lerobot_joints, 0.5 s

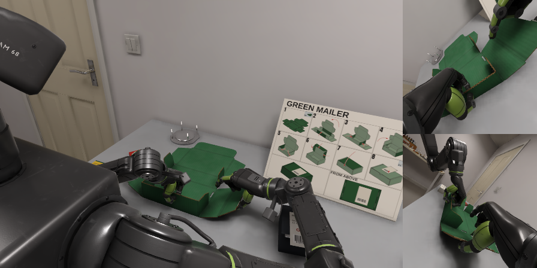R joints 41 50 -49 84 130 -56 -80, 488 -154 903, 10 56 -83, 15 81 56, 48, tips 16 4 124, 15 90 125, 6 44 74, -10 40 66, -22 39 59. L joints 41 14 -61 110 12 -101 64, 442 9 858, -4 1 -100, -100 -2 4, 0, tips 18 -37 106, 19 -51 107, 6 -45 63, -10 -42 56, -22 -42 51. Torso joints 425. Base. Camera -121 -380 1488, 77 40 -50, 45 -89 -1
{"right_j1.pos": 41.1, "right_j2.pos": 49.7, "right_j3.pos": -48.8, "right_j4.pos": 84.3, "right_j5.pos": 130.3, "right_j6.pos": -56.3, "right_j7.pos": -80.4, "right_grip.pos": 50, "right_thumb_x.pos": 15.5, "right_thumb_y.pos": 4.0, "right_thumb_z.pos": 124.4, "right_index_x.pos": 15.2, "right_index_y.pos": 90.3, "right_index_z.pos": 125.4, "right_middle_x.pos": 6.2, "right_middle_y.pos": 43.5, "right_middle_z.pos": 74.1, "right_ring_x.pos": -9.8, "right_ring_y.pos": 40.4, "right_ring_z.pos": 66.1, "right_little_x.pos": -21.5, "right_little_y.pos": 39.3, "right_little_z.pos": 59.2, "left_j1.pos": 41.2, "left_j2.pos": 14.1, "left_j3.pos": -61.1, "left_j4.pos": 109.7, "left_j5.pos": 12.2, "left_j6.pos": -101.2, "left_j7.pos": 64.1, "left_grip.pos": 0, "left_thumb_x.pos": 17.7, "left_thumb_y.pos": -37.2, "left_thumb_z.pos": 105.7, "left_index_x.pos": 19.4, "left_index_y.pos": -51.1, "left_index_z.pos": 107.2, "left_middle_x.pos": 6.4, "left_middle_y.pos": -45.0, "left_middle_z.pos": 63.0, "left_ring_x.pos": -10.0, "left_ring_y.pos": -42.0, "left_ring_z.pos": 56.0, "left_little_x.pos": -21.9, "left_little_y.pos": -41.9, "left_little_z.pos": 50.8, "t1.pos": 425.4, "forward.pos": 0.0, "left.pos": 0.0, "turn_left.pos": 0.0}

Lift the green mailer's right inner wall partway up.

{"right_j1.pos": 54.7, "right_j2.pos": 47.7, "right_j3.pos": -58.1, "right_j4.pos": 92.9, "right_j5.pos": 117.5, "right_j6.pos": -50.8, "right_j7.pos": -58.4, "right_grip.pos": 48, "right_thumb_x.pos": 16.0, "right_thumb_y.pos": 5.5, "right_thumb_z.pos": 124.6, "right_index_x.pos": 15.2, "right_index_y.pos": 90.3, "right_index_z.pos": 125.5, "right_middle_x.pos": 6.2, "right_middle_y.pos": 43.1, "right_middle_z.pos": 73.5, "right_ring_x.pos": -9.9, "right_ring_y.pos": 40.4, "right_ring_z.pos": 66.0, "right_little_x.pos": -20.8, "right_little_y.pos": 38.7, "right_little_z.pos": 58.5, "left_j1.pos": 41.0, "left_j2.pos": 14.1, "left_j3.pos": -61.4, "left_j4.pos": 109.0, "left_j5.pos": 12.1, "left_j6.pos": -100.8, "left_j7.pos": 64.1, "left_grip.pos": 1, "left_thumb_x.pos": 20.0, "left_thumb_y.pos": -58.0, "left_thumb_z.pos": 91.0, "left_index_x.pos": 23.4, "left_index_y.pos": -33.4, "left_index_z.pos": 93.2, "left_middle_x.pos": 6.4, "left_middle_y.pos": -44.9, "left_middle_z.pos": 63.0, "left_ring_x.pos": -10.1, "left_ring_y.pos": -42.2, "left_ring_z.pos": 55.9, "left_little_x.pos": -21.4, "left_little_y.pos": -41.5, "left_little_z.pos": 51.0, "t1.pos": 425.7, "forward.pos": 0.0, "left.pos": 0.0, "turn_left.pos": 0.0}
